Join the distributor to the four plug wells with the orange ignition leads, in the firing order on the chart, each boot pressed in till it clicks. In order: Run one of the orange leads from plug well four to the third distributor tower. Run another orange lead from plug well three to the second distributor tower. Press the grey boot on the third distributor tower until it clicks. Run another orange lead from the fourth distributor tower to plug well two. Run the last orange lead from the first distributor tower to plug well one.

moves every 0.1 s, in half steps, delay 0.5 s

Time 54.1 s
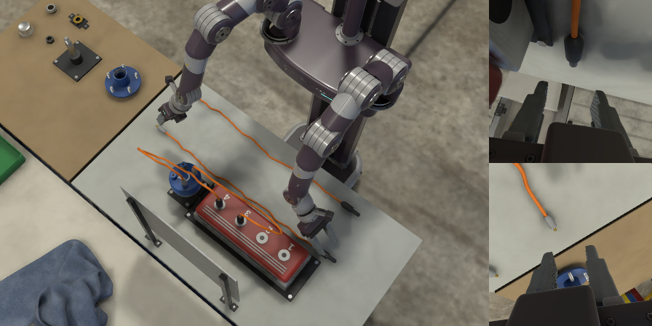C566 R428926481456590507425468442036e477813494 L566950373549566443570509571052e552845422

R539480427460512470500e491494497
R535484424461510468500
R529488422462508466500
R522492419462506463500
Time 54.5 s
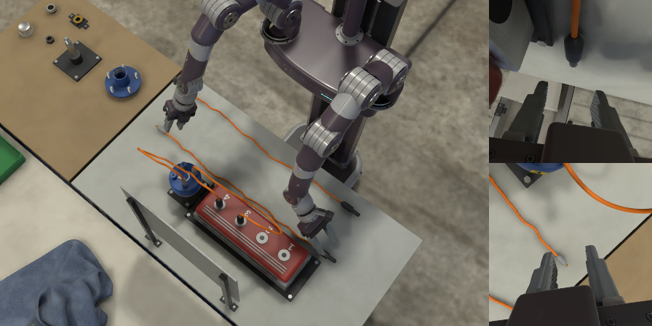C566 R437918467468593481414463464036e483804499 L566950373549566443570509571052e552845422

R516498421465504463500
R506504428467502467500
R499508435472502473500
R496508449481500484500
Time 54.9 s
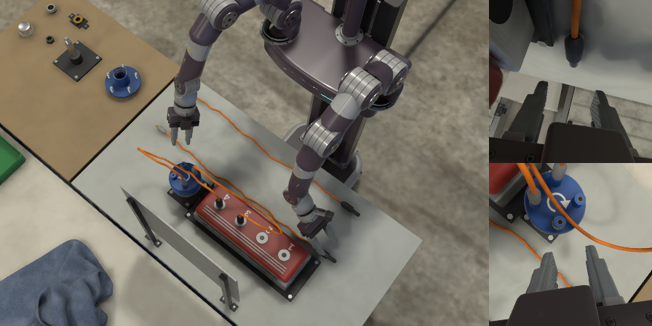C566 R444915451485589457405475481036e482803498 L566950373549566443570509571052e552845422

R498506465
R500502483497500499500
R503498493
hold
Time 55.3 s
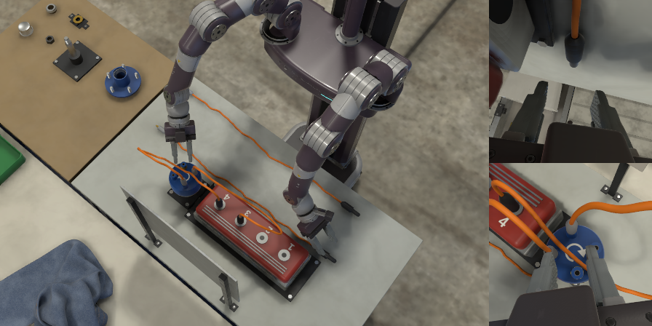C566 R447915435504578438401496488036e475810494 L566950373549566443570509571052e552845422

hold
hold
hold
R502498503
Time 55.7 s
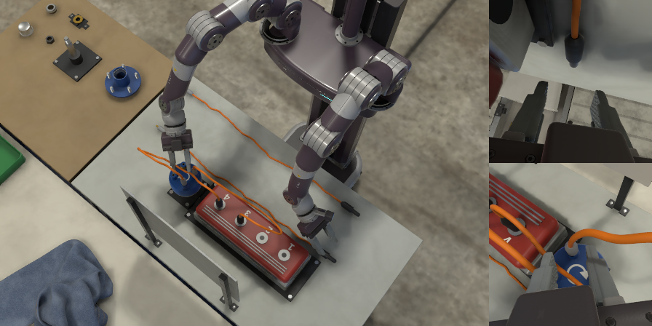C566 R446917428508574434401500488036e472816490 L566950373549566443570509571052e552845422

hold
hold
R501498502
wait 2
R503512491500500500489
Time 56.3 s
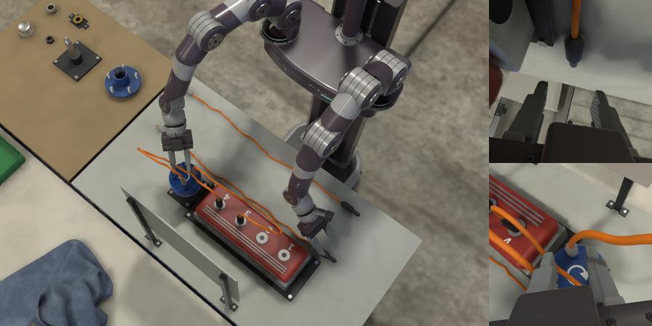C566 R446917428508574433401500488036e472816490 L566950373549566443570509571052e552845422

R505526479
R506532474
R505528475
R504520481
R504514488
R504506495
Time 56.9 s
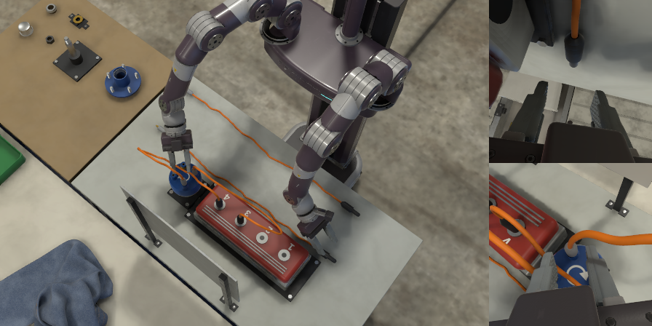C566 R446918427508574433401500488032e472817490 L566950373549566443570509571052e552845422

hold
hold
hold
R501500502500500500475
